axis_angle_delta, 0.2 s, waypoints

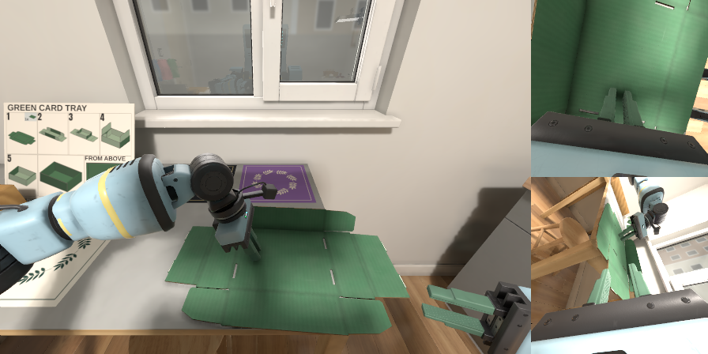R 425 -282 821, 40 91 -12, 19 5 98, 33. L 548 24 797, -2 -35 -94, -100 6 -1, 14. Base. Head 0 31. Camera 248 0 1175, 85 0 -52, 0 -100 0

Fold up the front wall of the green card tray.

right position: -1.6 0.7 -1.7; rotation: 0.28 -0.90 0.34 7.2; gripper: 3.0
left position: 0.0 0.0 -1.2; rotation: 0.84 0.53 0.14 0.5
base: 0.0 0.0 0.0
